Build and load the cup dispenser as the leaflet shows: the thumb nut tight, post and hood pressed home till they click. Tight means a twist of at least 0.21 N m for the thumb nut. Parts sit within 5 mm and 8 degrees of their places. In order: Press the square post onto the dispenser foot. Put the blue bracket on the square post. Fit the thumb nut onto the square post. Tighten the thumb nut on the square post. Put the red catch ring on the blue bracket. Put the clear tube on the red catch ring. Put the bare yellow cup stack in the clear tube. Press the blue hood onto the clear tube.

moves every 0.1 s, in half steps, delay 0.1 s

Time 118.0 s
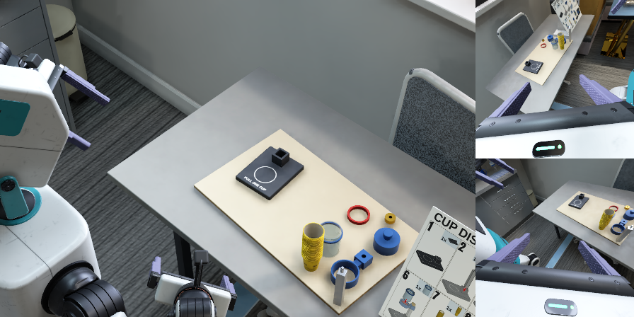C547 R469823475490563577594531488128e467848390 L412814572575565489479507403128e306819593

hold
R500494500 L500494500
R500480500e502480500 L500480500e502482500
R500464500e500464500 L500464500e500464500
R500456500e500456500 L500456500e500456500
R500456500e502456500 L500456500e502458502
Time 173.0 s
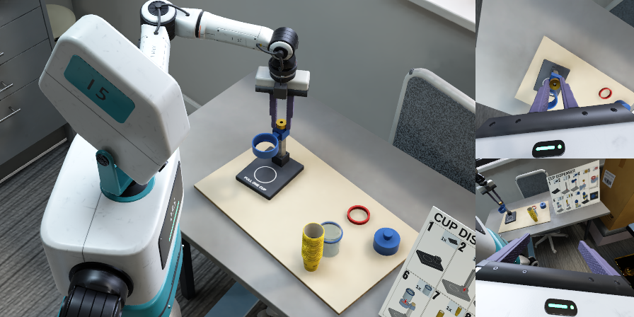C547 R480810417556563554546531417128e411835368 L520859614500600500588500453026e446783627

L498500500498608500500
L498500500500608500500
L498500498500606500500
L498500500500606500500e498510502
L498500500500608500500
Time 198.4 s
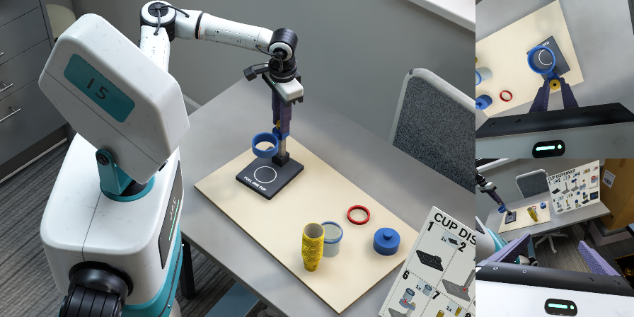C547 R480810417556562554546531417128e411835368 L520860614500600500455500589026e446784627

L500500500500526500500
L500500500500518500500
hold
hold
L500500500500516500500
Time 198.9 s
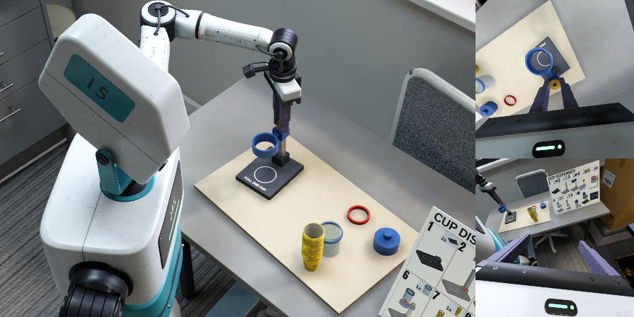C547 R480810417556562554546531417128e411835368 L520860614500600500465500594026e446784627

L500500500500528500500
L500500500500520500500
L500500500500508500500
hold
hold
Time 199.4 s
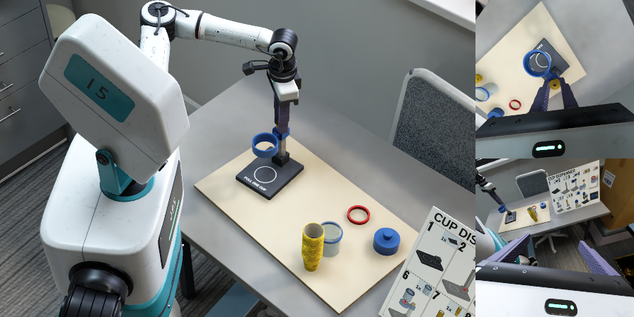C547 R480810417556562554546531417128e411835368 L520860614500600500477500597027e446784627

L500500500500502500515
L500500500500502500513
hold
hold
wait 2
L500492500
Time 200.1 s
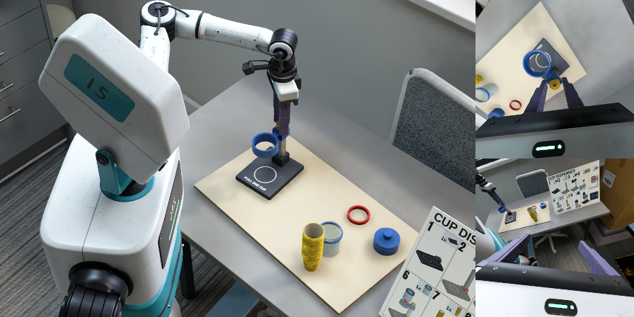C547 R480810417556562554546531417128e411835368 L520860614500600500478500598040e446784627

L500476500
L500466500
L500468500
L500478500
L500488500
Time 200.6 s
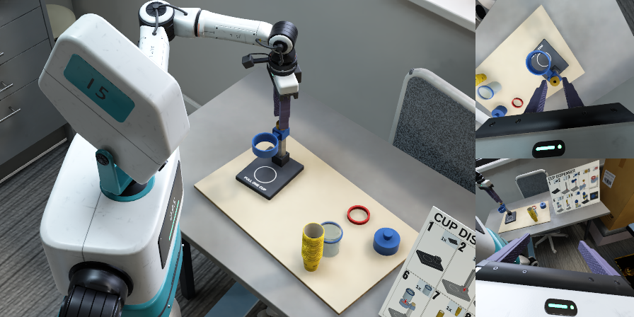C547 R480810417556562554546531417128e411835368 L520853614500600500478500598040e446784627

hold
hold
hold
L517502485500492500468
L534502468500482500500
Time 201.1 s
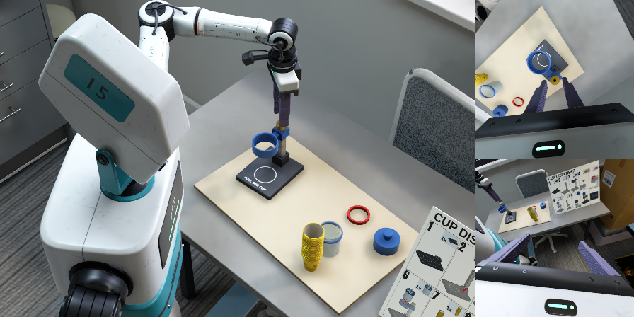C547 R480810417556562554546531417128e411835368 L522852612500600500474500596039e447785627

L549500453500472500500
L559500442500466500500
L563504440500466500500
L563508440500466500500
L559516442500464500500
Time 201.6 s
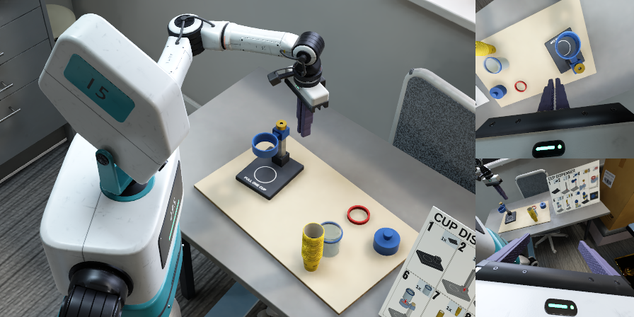C547 R481810417556562554546531417128e411835368 L537853598500600500448500585006e467795624

L557524444500464500500
L555532447500466500500
L551540451502466498500
L549550453502466498500e550524469
L547556453500466498500
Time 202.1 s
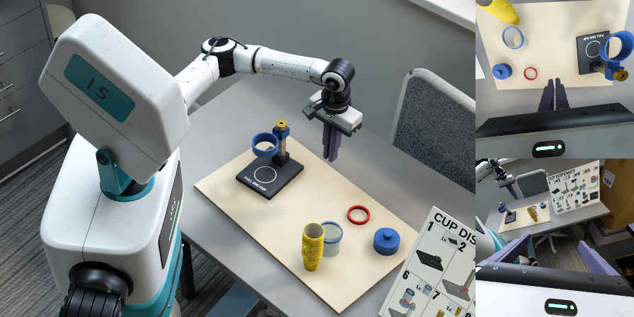C547 R480810417556563554546531417128e411835368 L553865583499600500420499560006e485805616

L547558455500464498500
L546562457500464498500
L546562457500466498500
L544558457500468498500
L536546466500474498500
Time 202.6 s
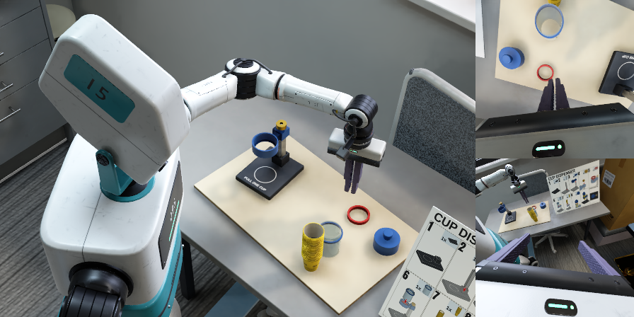C547 R481810416556563554546531417128e411835368 L566881571499600500405499531006e497813604

L527532474500480498500
L513518487
hold
hold
hold
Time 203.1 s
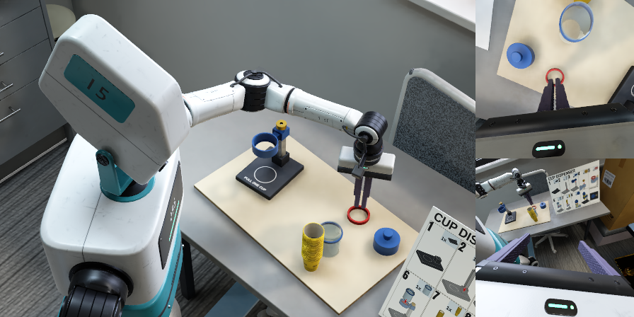C547 R480810417556562554546531417128e411835368 L568884568500600500403500525006e500815600

L500514500
L500530500
L500538500
L500536500
L500532500
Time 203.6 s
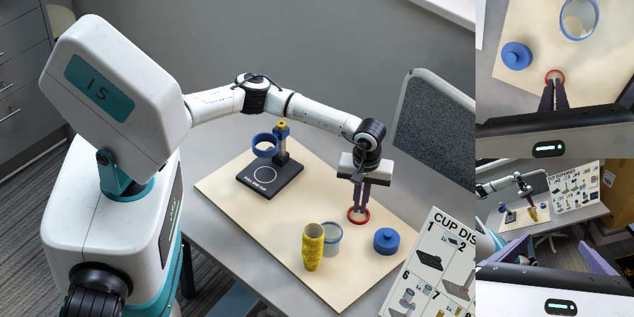C547 R480810417556562554546531417128e411835368 L568892568500600500403500525006e500818599

L500528500
L500516500
L500504500
hold
hold
L500500500500500500518
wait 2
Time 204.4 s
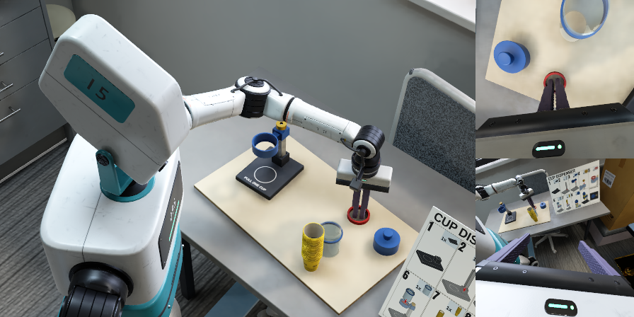C547 R480810417556562554546531417128e411835368 L568896568500600500403500525006e500819599

hold
hold
hold
L500486500
L498462502500498500500
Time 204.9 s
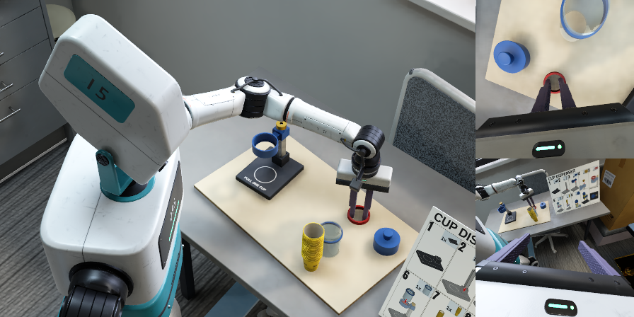C547 R481810417556562554546531417128e411835368 L568895568500600500403500525021e500819599

L485440511500494500500
L463428522500490500500
L448426531500486500500
L442428534498484502500
L440430534498482502500
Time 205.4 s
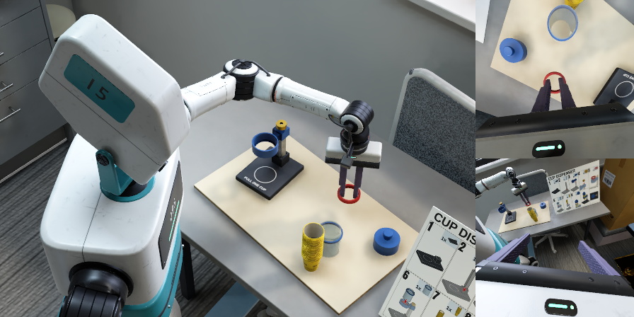C547 R480810417556562554546531417128e411835368 L556874575501600500401501513021e491811610

L440430536500482502500
L436434538500482502500
L432438538500482502500
L428446540498482502500
L423458545498482502500
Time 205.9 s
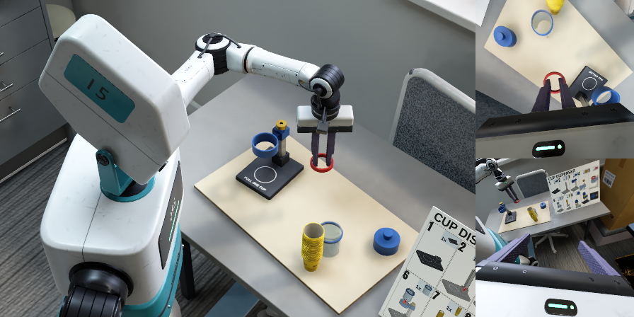C547 R481810417556562554546531417128e411835368 L538857586501600500400501496021e474800622

L419470549500482502500
L417484549500482502500
L415494549498482502500
L415504549498480502500
L428514542500482502500e418454497
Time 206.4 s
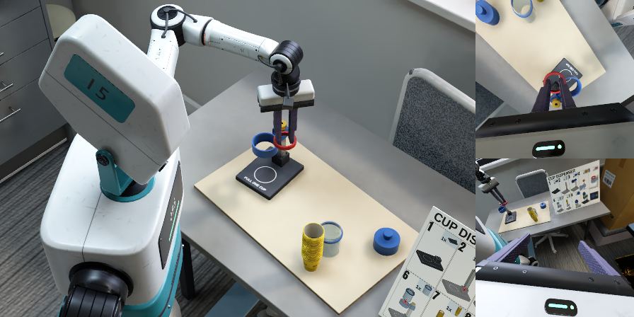C547 R480810417556562554546531417128e411835368 L516854598501600500402501480021e447783627

L450524529500486502500
L473522518500492500500
L488510507500496500500
hold
hold
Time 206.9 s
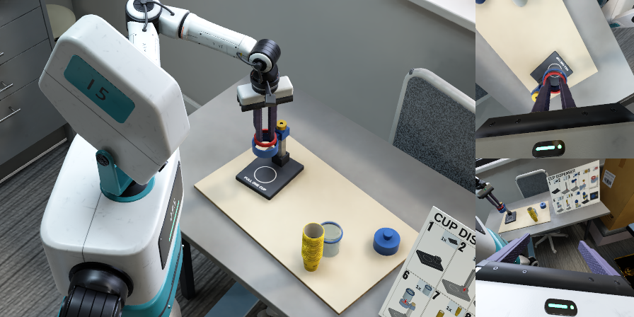C547 R480810416556562554546531417128e411835368 L509858602500600500404500473021e438779626

hold
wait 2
L500504500
L500510500
L500512500
L500512500
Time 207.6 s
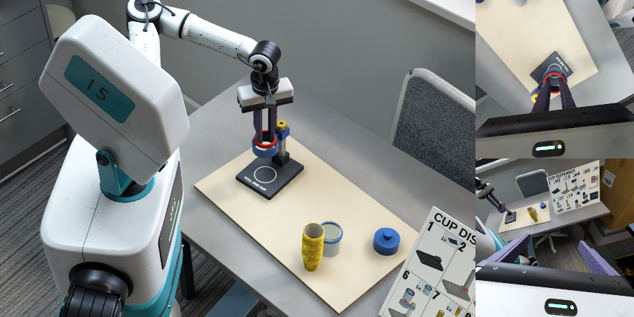C547 R480810417556562554546531417128e411835368 L509860602500600500404500473021e439779626

L500512500
L500510498
L500510500
L500512500
L500512500
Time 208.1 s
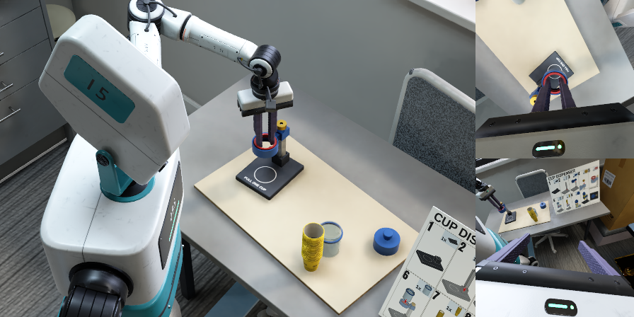C547 R480810417556562554546531417128e411835368 L509863602500600500404500473021e439779626

L500510500
L500510500
L500512500
L500510500
hold
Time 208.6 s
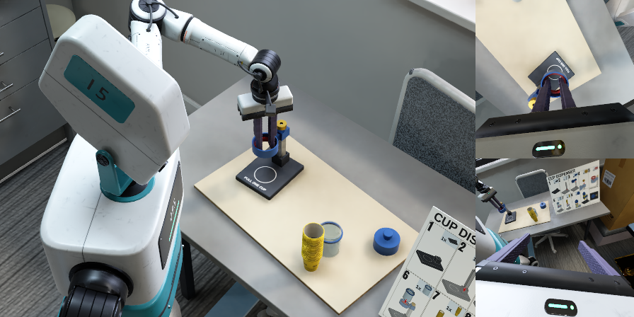C547 R480810416556562554546531417128e411835368 L509866602500600500404500473021e440779626

hold
L500504500500500500490
hold
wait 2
L500498500
L500474500
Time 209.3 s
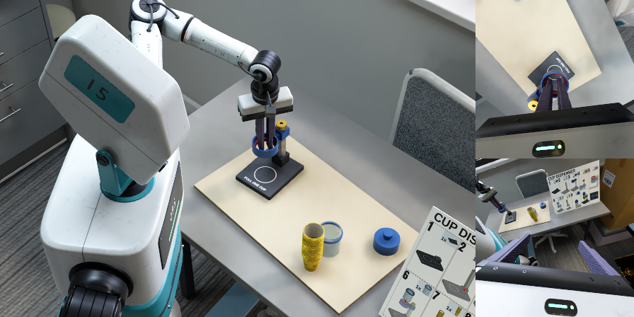C547 R481810417556562554546531417128e411835368 L509866602500600500404500473011e440779626

L500450500
L500442500
L500446500
L500466500
hold
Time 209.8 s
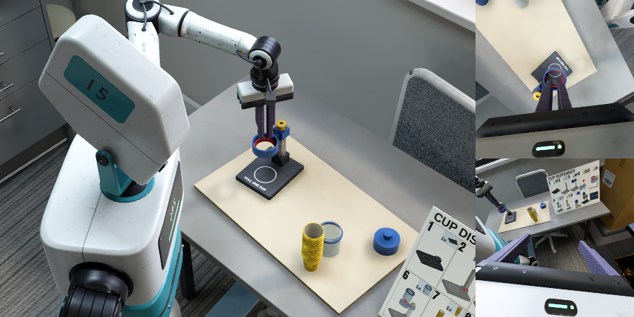C547 R480810417556562554546531417128e411835368 L509853602501600500404501473011e438778626

hold
hold
hold
L517500477494506500540
L535500450486512501540
L550500429480516501540
